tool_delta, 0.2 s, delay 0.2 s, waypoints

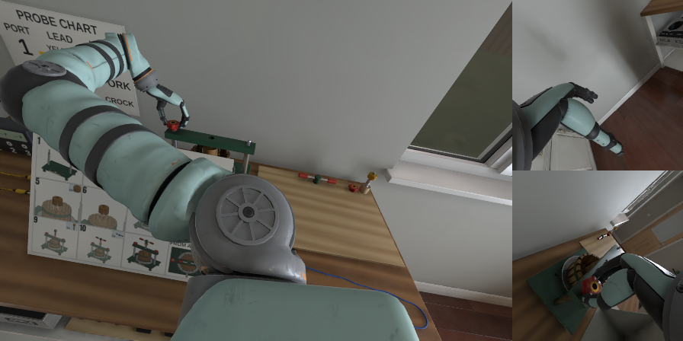R -189 331 589, 1 100 0, 100 -1 6, 29, tips 14 17 104, 18 58 105, 4 58 105. L -349 271 -454, 0 100 0, 100 0 -9, 81, tips 13 10 103, 18 -89 104, 3 -89 105. Base. Head -85 38. Camera 1343, 11 62 78, 99 -17 0

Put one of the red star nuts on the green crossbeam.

R500501500500500513504t499497500i500503500m500503500 L499501500500500500500 B500500500 E505500
